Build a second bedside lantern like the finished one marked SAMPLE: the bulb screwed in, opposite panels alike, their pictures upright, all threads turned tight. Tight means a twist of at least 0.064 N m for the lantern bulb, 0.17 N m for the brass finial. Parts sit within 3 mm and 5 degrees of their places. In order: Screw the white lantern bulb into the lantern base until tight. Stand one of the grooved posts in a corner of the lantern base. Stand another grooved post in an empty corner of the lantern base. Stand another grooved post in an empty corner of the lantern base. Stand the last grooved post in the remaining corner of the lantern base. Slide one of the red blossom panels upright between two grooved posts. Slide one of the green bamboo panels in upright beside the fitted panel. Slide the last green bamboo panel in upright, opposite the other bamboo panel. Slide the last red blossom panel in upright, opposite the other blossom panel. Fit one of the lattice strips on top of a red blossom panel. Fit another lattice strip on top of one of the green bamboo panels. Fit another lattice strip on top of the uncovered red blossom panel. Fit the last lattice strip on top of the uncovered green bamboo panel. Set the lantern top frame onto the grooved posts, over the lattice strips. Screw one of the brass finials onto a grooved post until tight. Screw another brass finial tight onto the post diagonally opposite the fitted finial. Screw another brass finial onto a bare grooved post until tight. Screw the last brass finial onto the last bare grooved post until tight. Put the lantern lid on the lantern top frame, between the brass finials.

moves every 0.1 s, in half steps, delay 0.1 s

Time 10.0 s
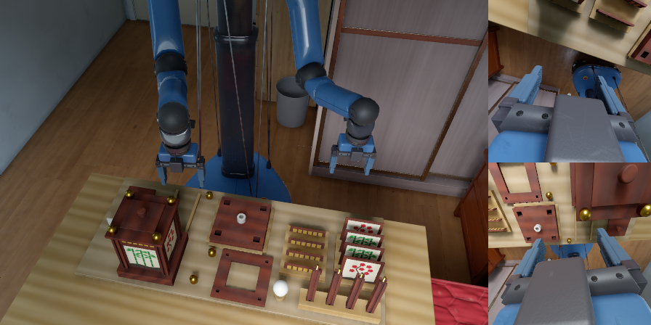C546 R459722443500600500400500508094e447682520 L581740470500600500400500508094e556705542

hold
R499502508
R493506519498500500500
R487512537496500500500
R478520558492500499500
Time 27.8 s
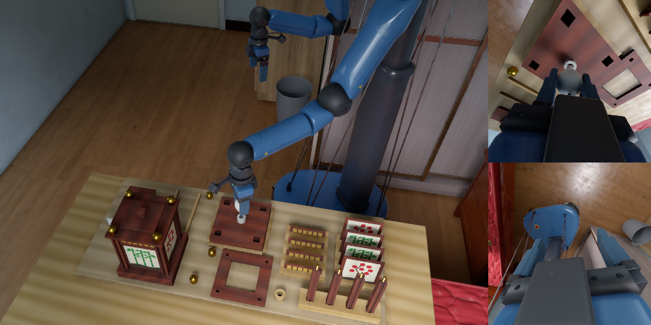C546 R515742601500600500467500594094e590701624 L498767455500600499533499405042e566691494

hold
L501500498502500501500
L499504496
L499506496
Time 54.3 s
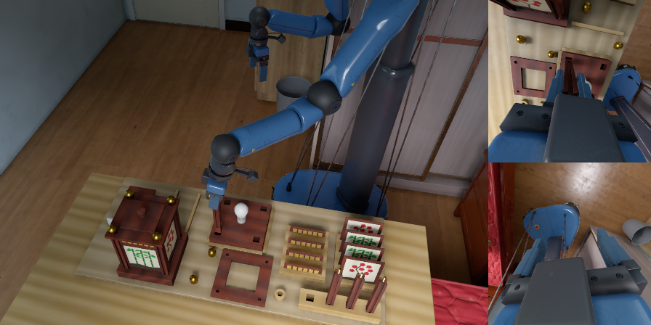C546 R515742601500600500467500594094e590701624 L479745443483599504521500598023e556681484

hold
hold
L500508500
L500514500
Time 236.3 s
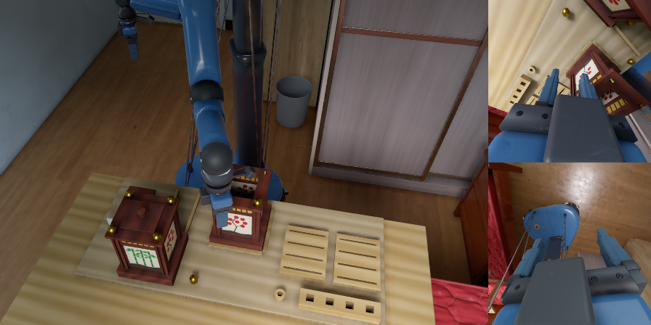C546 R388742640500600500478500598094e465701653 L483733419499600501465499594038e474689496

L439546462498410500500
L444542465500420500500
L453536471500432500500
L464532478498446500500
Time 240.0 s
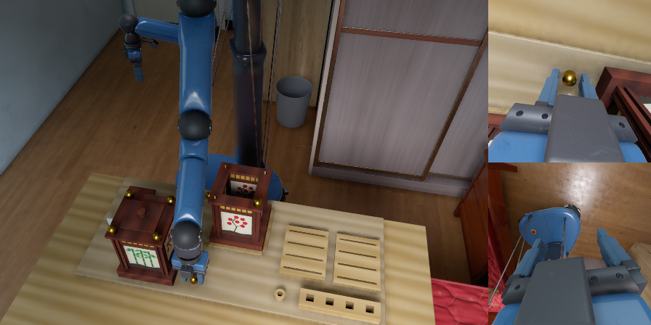C546 R388768640500600500478500598094e465728653 L463790406500600500402500521038e466704481

hold
L500500500500500498462
hold
hold
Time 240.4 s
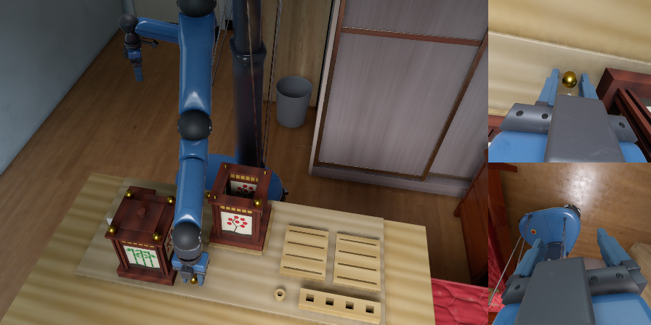C546 R388768640500600500478500598094e465728653 L463791406500600500402500521038e465703480

hold
hold
hold
L502496500
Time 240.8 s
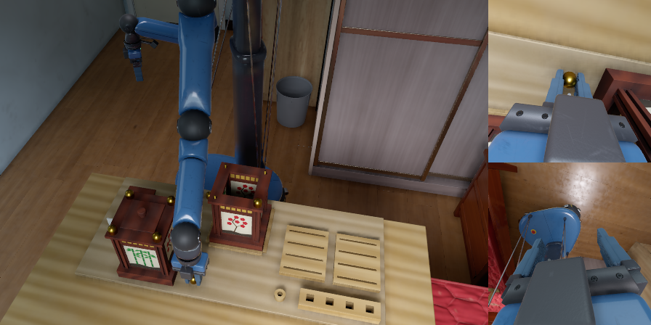C546 R388768640500600500478500598094e465728653 L463791406500600500402500521023e465703480

L502486500498500502500
L501476504
L505464515494500501500
R500500502 L507452524489500502500
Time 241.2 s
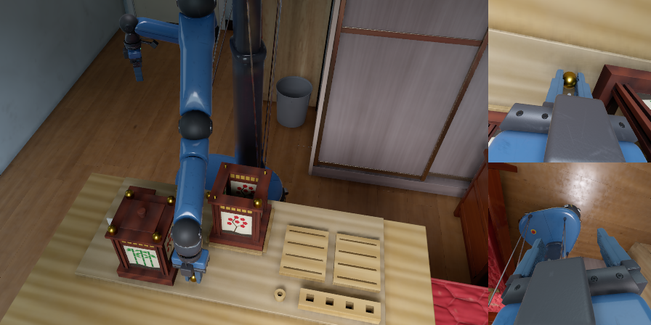C546 R388768640500600500478500598094e465728653 L464787406500600498402500521023e466706483

L511442533487500503500
L514430538485500503500
L515424544483500502500
L516418549481500504500
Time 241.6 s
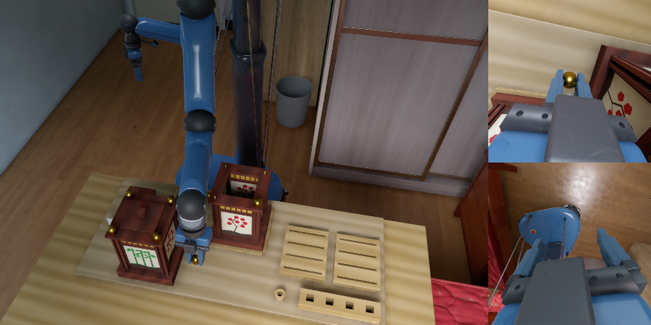C546 R388768640500600500478500598094e465728653 L466773414498599487402501521023e467718499

L517412551479500503500
L517410551479502503500
L517410551480502506500
L517410551480500506500
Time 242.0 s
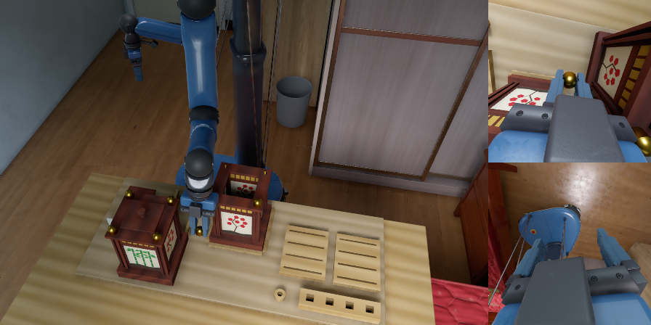C546 R388768640500600500478500598094e465728653 L470753425495595471402501521023e469725516

L518412549479500503500
L515420542481500504500
L510436537485500503500
L497464532494496501500
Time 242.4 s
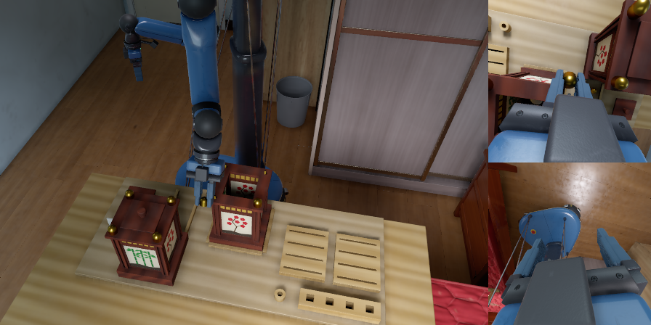C546 R388768640500600500478500598094e465728653 L473734436492590456402501521023e470728526

L479492530500492500500
L456518533506488499500
L438534539511484498500
L426542545513482499500
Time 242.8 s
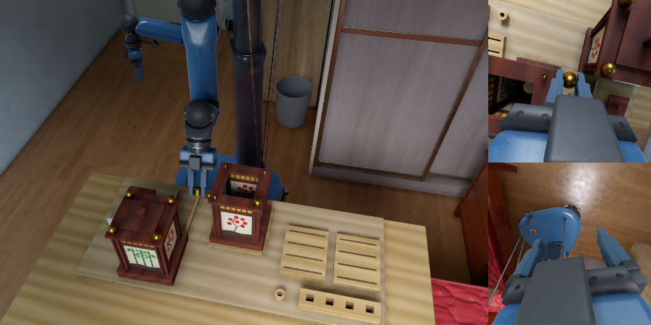C546 R388768640500600500479500598094e465728653 L466735443495590457401502514023e468729532

L419544549513482499500
L419546551515480499500
L419548551516480502500
L419548551514480501500
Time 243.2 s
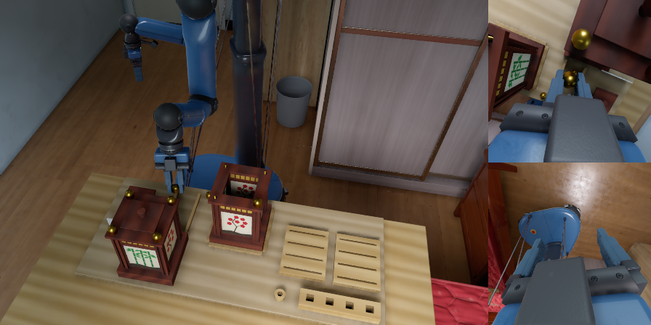C546 R388768640500600500478500598094e465728653 L448745454503594467400502499023e466730540

L417546551514480501500
L417546551516480502500
L417546551516480504500
L416546553516478504500
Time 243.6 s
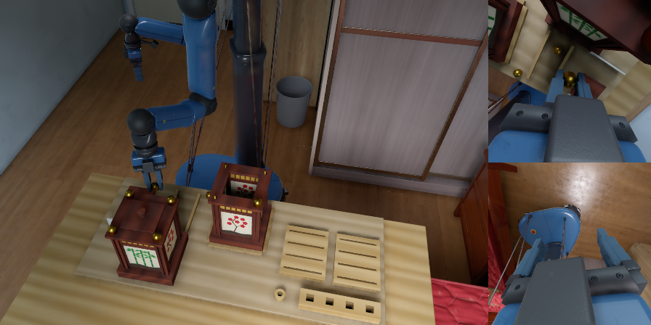C546 R388768640500600500478500598094e465728653 L430755466507597478401503483023e465730541

L414546552515478505500
L415546551515480505500
L415546551515480505500
L413544550515480507500
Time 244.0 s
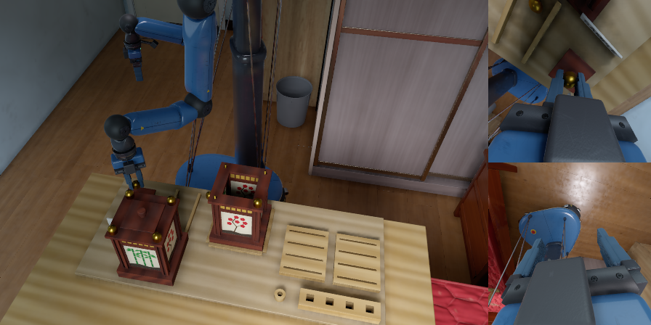C546 R388768640500600500478500598094e465728653 L411766478508599490406504467023e462729538

L417544549515480507500
L424538546513480507500
L435528545513480507500
L453506547508476508500
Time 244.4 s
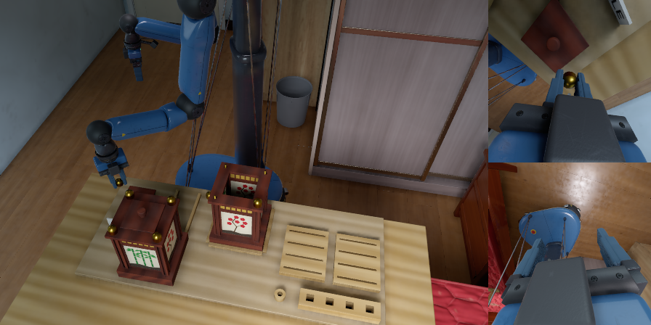C546 R388768640500600500478500598094e465728653 L394775488505600500412504453023e455729535

L469486548506470510500
L478476550506466510500
L482474553505464507500
L484474554505464507500
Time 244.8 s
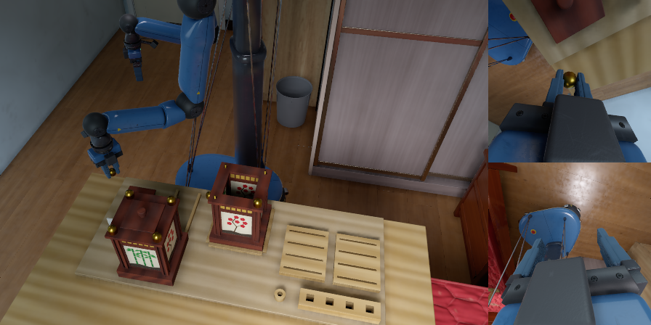C546 R388768640500600500478500598094e465728653 L387773500498600505425502434023e455729537

L482474553505464507500
L482474553503464507500
L482474551501464506500
L482472551502464509500
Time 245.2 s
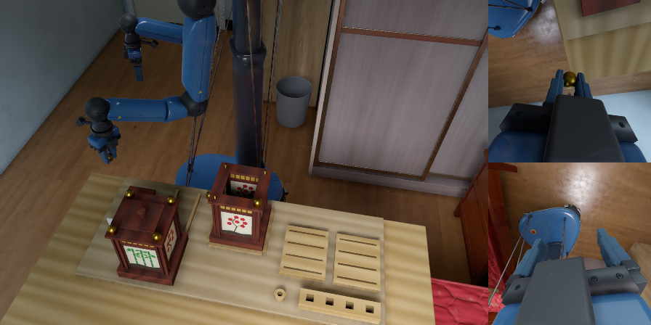C546 R388768640500600500478500598094e465728653 L383767512491599505446500416023e458729540

L482472551502464509500
L482474551500464508500
L482474551500464508500
L483476549501466506500
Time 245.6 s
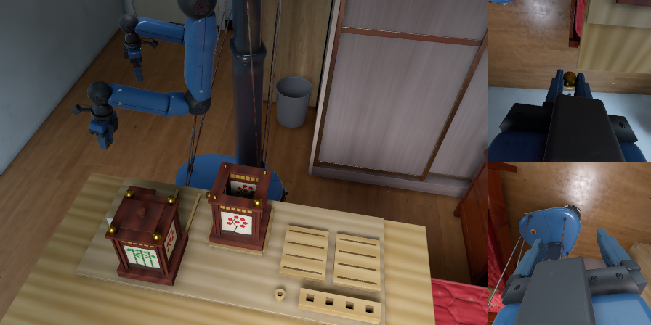C546 R388768640500600500478500598094e465728653 L379761523484599502472497404023e461730542

L484478544501468506500
L489482532499476504500
L496488520500486502500
L498494510500494502500
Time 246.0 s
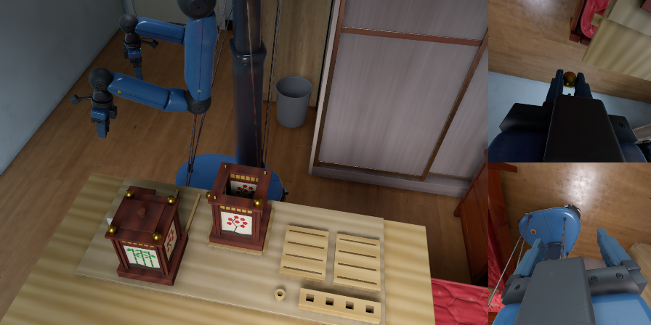C546 R388768640500600500478500598094e465728653 L376757532480598497493496400023e461730544

hold
hold
hold
R500496500 L500496500
R500484500e500484500 L500484500e500484500
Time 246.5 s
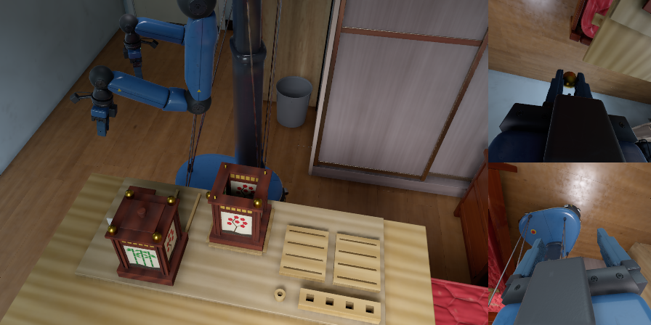C546 R388768640500600500478500598094e465728653 L376756532479598497494496400023e461730544

R500468500e502466500 L500468500e500466500
R500456500e500458500 L500456500e498458500
R502448500e498460500 L502448500e496458499
R500452500e498460500 L500452500e496460499
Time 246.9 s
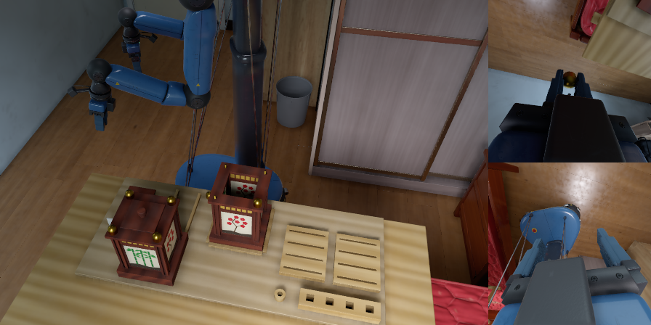C546 R388760640500600500478500598094e465722653 L376748532480598497494496400023e461724544

R500458500e500460500 L500458500e498460500
R500462500e500460500 L500460500e500460500
R500462500e500460500 L500460500e500460500
R502462500e500460500 L500462500e500460500
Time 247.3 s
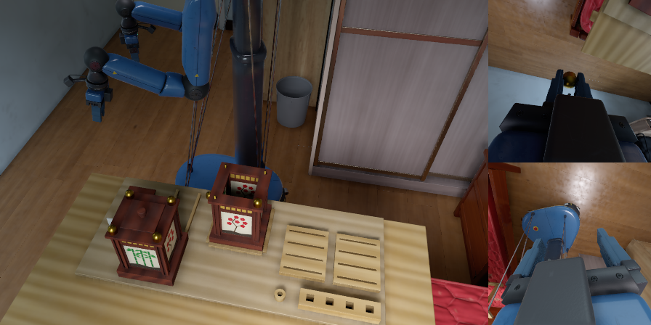C546 R388751640500600500478500598094e464713653 L375738532479598497494496400023e460715544

R502460500e500460500 L500460500e500460500
R500462500e500460500 L500462500e502460500
R500472500e502460500 L500472500e506460501
Re504476501 Le506478501
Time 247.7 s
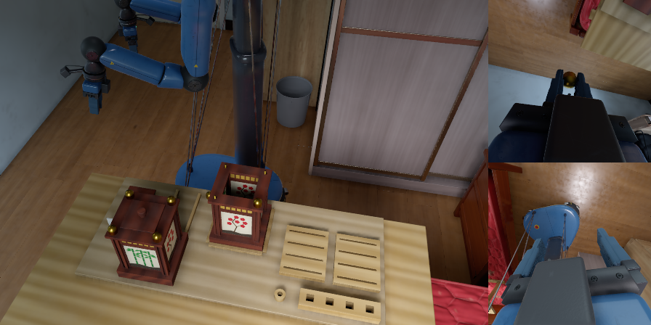C546 R388742640500600500478500598094e465704653 L375730532479598497494496400023e460706544

hold
L502498500
hold
L500498500
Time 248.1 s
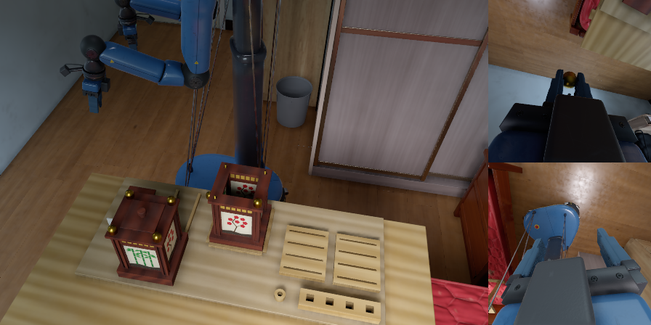C546 R388742640500600500478500598094e465701653 L376730532479598497494496400023e461703544

R500498500
B500500503
B500500510
B500500518
B500500525
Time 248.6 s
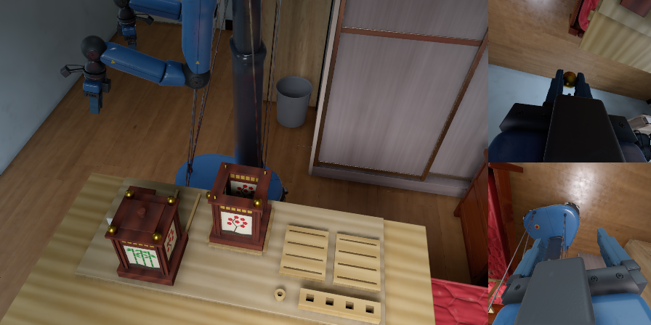C546 R387742638500600500476500597094e464701653 L377729530480598496496496400023e462703543

B500500533
B500500540
B500499546
B499499552
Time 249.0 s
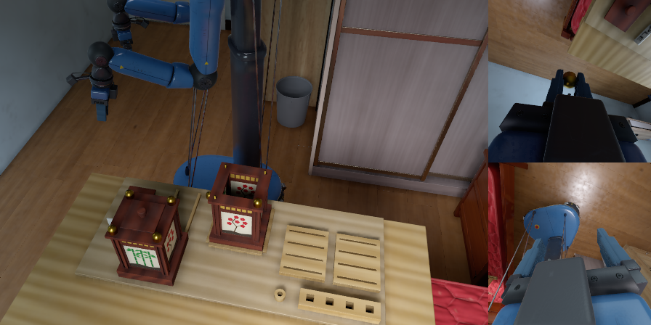C546 R384742628500600500466500594094e459701652 L385729520480598494507496400023e467703542

B499500559
B500500564
B500499568
B500499571
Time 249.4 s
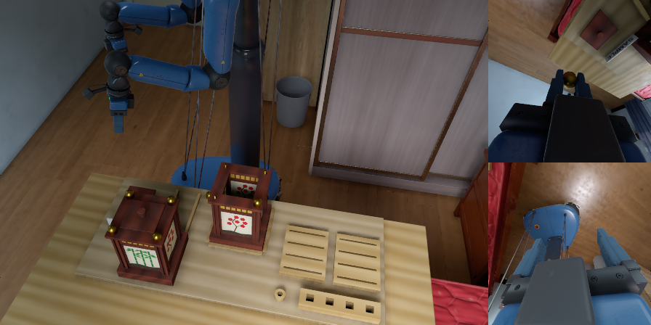C546 R380742611500600500449500586094e451701648 L402729505481598491526496403023e478703542

B500500575
B500500578
B499499580
B499499581
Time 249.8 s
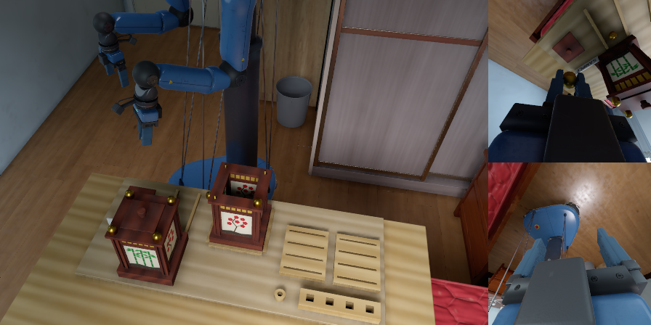C546 R381742588500600500430500572094e440701642 L427730490484598487548496412023e492703544

B500500581
B500500580
B500499579
B500499578
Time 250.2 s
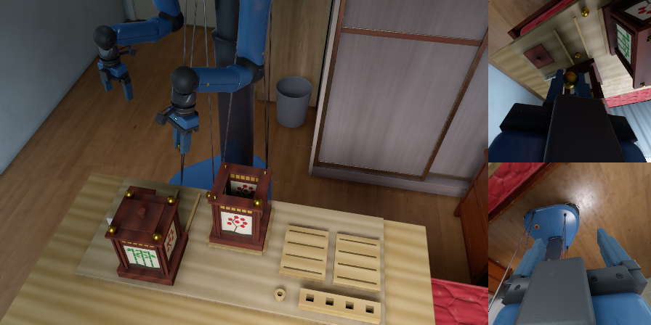C546 R387742565500600500414500552094e432701632 L457729482488598483568496427023e506703551

B500499575
B499500572
B499500568
B500500563
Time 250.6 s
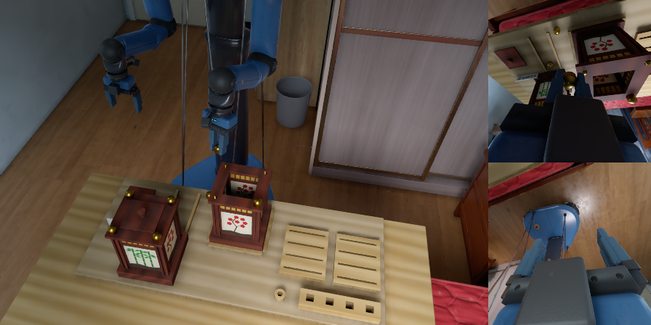C546 R398742546500600500405500531094e426701621 L484729481492598481583496444023e517703559

B500499558
B500499552
B500500546
B500500540
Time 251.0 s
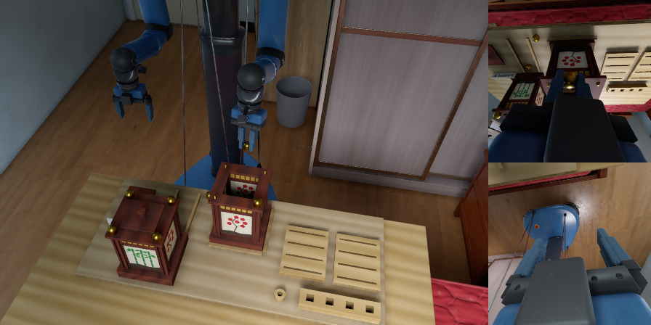C546 R409742534500600500401500514094e423701612 L505729485496598480591496460023e524703568

B500500533
B500500525
B500500517
B500500510
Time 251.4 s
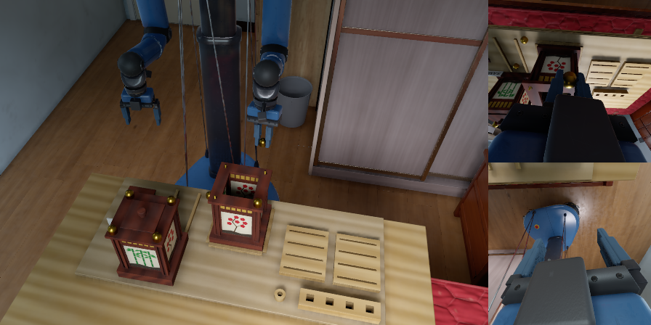C546 R416742528500600500400500505094e422701606 L516729488497598479595496468023e527703573

hold
hold
L500500490504500500500
L501502478508500500500
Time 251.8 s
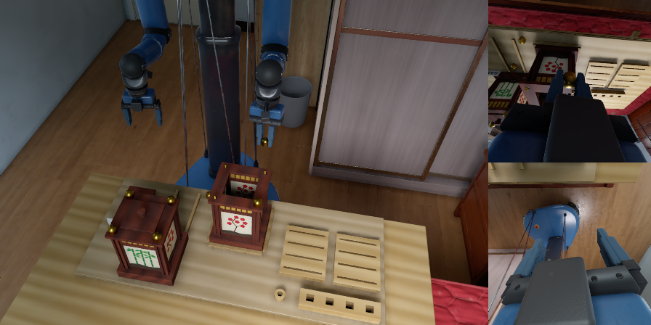C546 R416742527500600500400500503094e422701605 L517730488498598480595496470023e528703574

L501504456512498498500
L500508438518498497500
L500508432520498497500
L500506436518498497500
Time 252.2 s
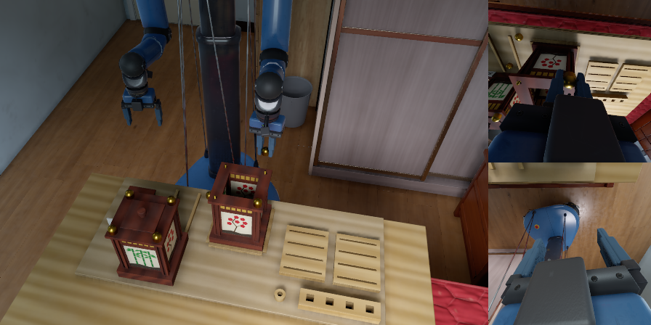C546 R416742527500600500400500503094e422701605 L517731478499600491595498470023e526701560

L501506456512498500500
L501506480506498500500
L502504494502500500500
hold
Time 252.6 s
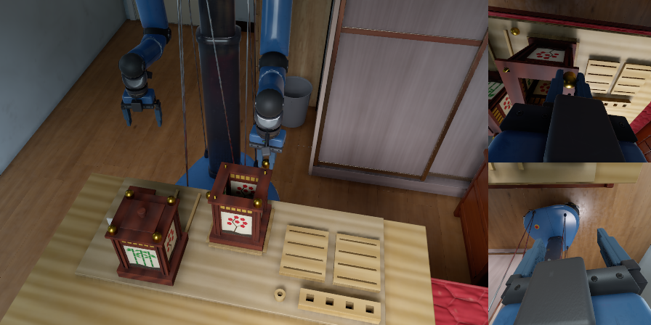C546 R416742527500600500400500503094e422701605 L518733469500600500596500471023e525696546

hold
hold
L496502490
L491504482
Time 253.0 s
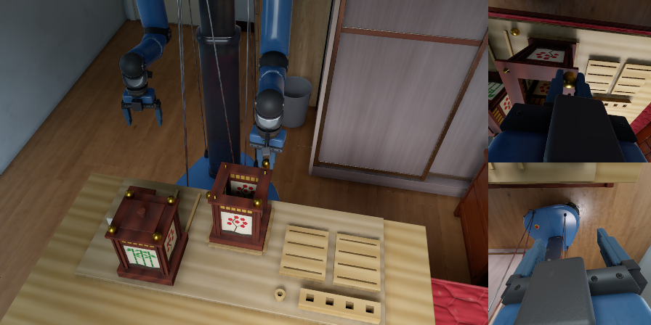C546 R416742527500600500400500503094e422701605 L518733469500600500596500471023e525696546

L494506486
L498508494
L500510500
L502508502
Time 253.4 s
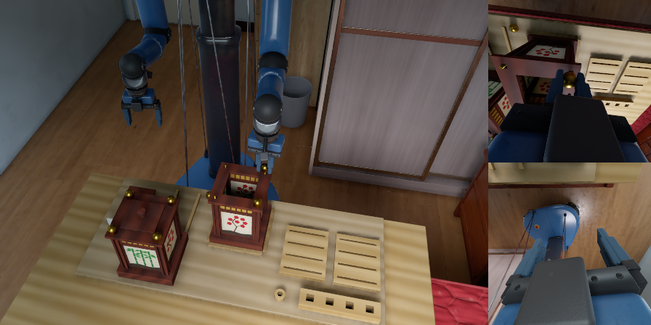C546 R416742527500600500400500503094e422701605 L516735466500600500596500471023e525695544

L502508502
L500508500
L500508500
L500508500
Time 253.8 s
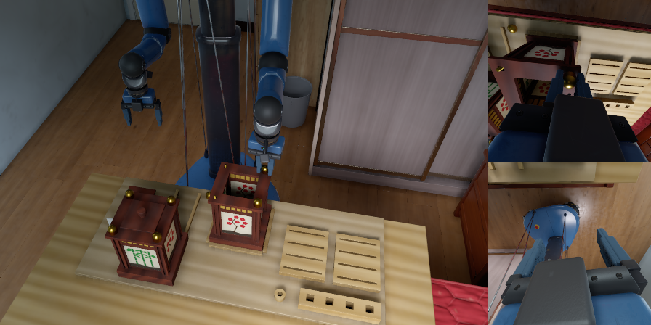C546 R416742527500600500400500503094e422701605 L517737466500600500596500471023e525695544

hold
hold
L500502502500536500500
L500502500500576500500
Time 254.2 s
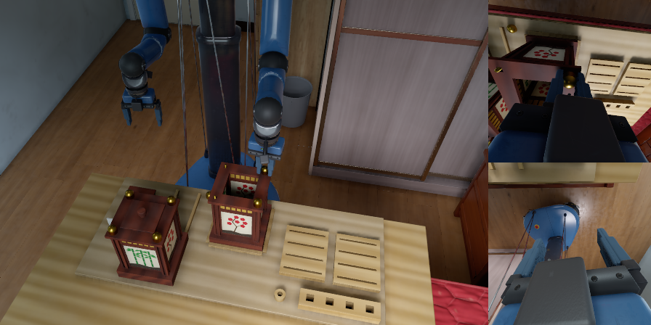C546 R416742527500600500400500503094e422701605 L517737466500600500594500467023e525695544

L500502500502598500500
L500502500500610500500
L500502500500616500500
L500502500500618500500
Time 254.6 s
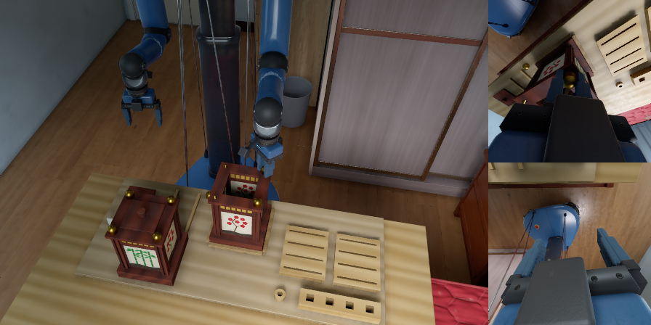C546 R416742527500600500400500503094e422701605 L517737466500600500545500411023e525695544

L500502500500618500500
L500502500500618500500
L500502500500618500500
L500502500500618500500
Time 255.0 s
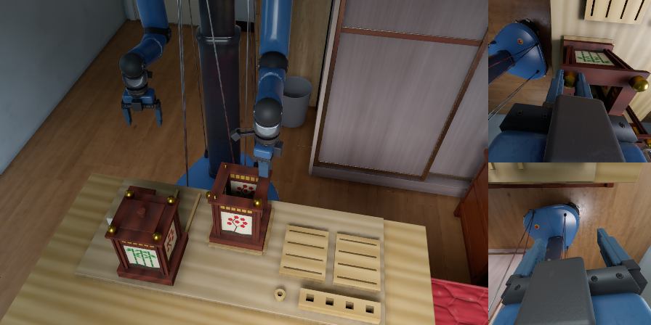C546 R416742527500600500400500503094e422701605 L517737466500600500458500409023e525695544

L500502500500616500500
L500502500500616500500
L500502500500618502500
L500502500500618502500
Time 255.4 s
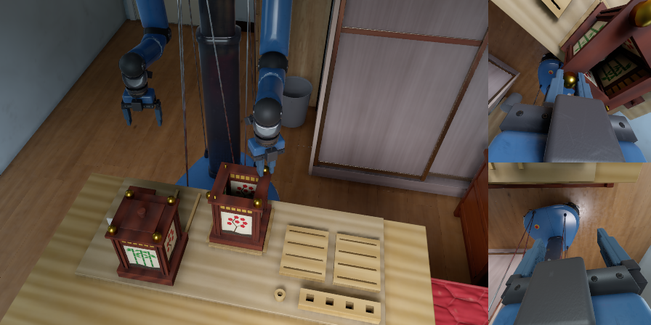C546 R416742527500600500400500503094e422701605 L517737466501600500403501475023e525695544

L498502500500618502500
L498502500500618500500
L498502500500618500500
L500502500500616502500
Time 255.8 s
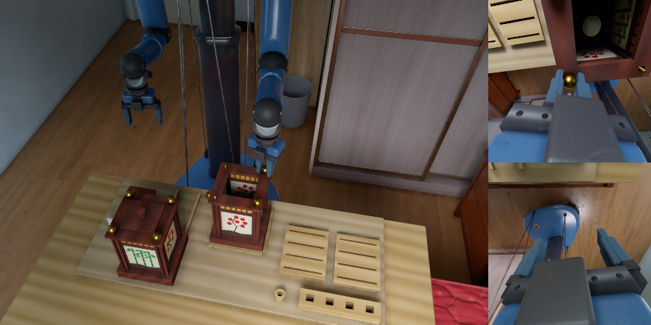C546 R416742527500600500400500503094e422701605 L517737466501600500420500560023e525695544

L500502500500616502500
L500502502500618500500
L500502502500618500500
L500502500500618500500
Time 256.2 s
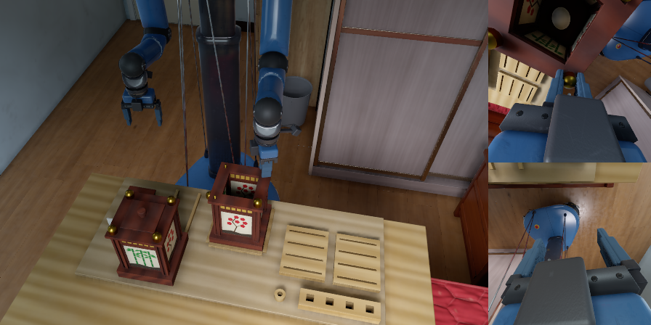C546 R416742527500600500400500503094e422701605 L517738467500600500497500600023e525695544

L500502500500618500500
L500502500500616500500
L500502500500616500500
L498502500500612500500
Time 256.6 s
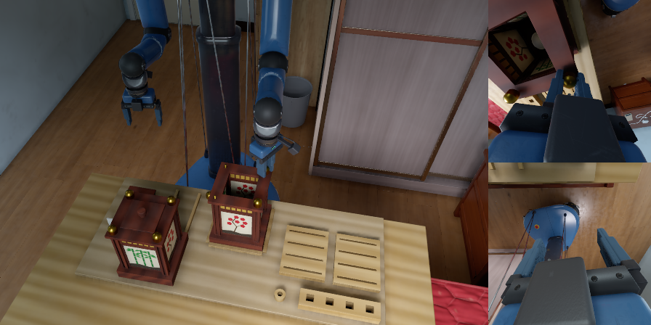C546 R416742527500600500400500503094e422701605 L517738467500600500576500565023e525695544

L498502500500590500500
L500502500500564502500
L500502500500534502500
hold
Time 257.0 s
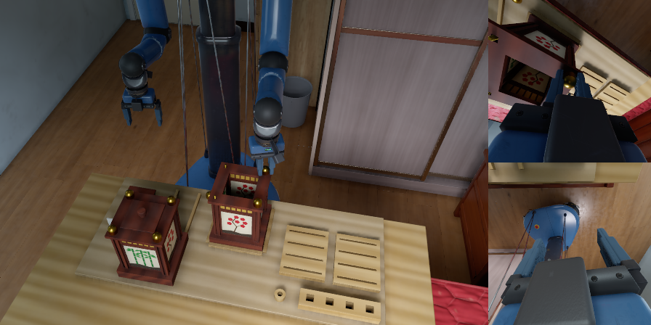C546 R416742527500600500400500503094e422701605 L517738467500600500599500511023e525695544

hold
hold
L498502500500500500510
L498502500500500500508
hold
